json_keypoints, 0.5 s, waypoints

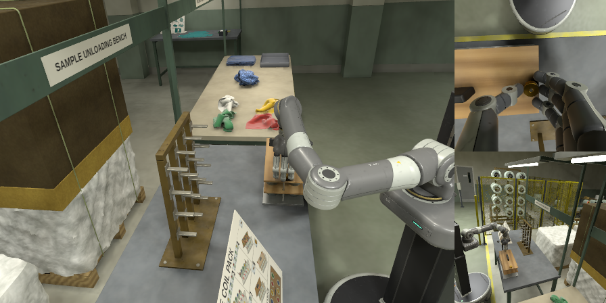R 383 -366 157, 3 4 -100, 51 86 5, 29, tips 0 -25 176, 30 15 177, 0 27 180, -30 15 177. Base. Camera 895 624 902, -23 -84 -50, -95 29 -5
{"arm": {"points": [379.1, -370.1, 276.7, 370.1, -386.7, 155.7, 395.1, -344.9, 157.9], "thumb": [0.0, -25.1, 176.0], "index": [30.3, 14.7, 176.8], "middle": [0.0, 26.9, 179.7], "ring": [-30.3, 15.3, 176.6]}, "base": [0.0, 0.0, 0.000]}

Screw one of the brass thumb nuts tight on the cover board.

{"arm": {"points": [384.2, -363.0, 283.8, 387.8, -396.1, 163.9, 380.2, -330.1, 163.8], "thumb": [0.0, -36.5, 175.7], "index": [30.3, 30.0, 177.8], "middle": [0.0, 32.7, 178.8], "ring": [-30.3, 30.1, 177.6]}, "base": [-0.1, 0.0, 0.000]}
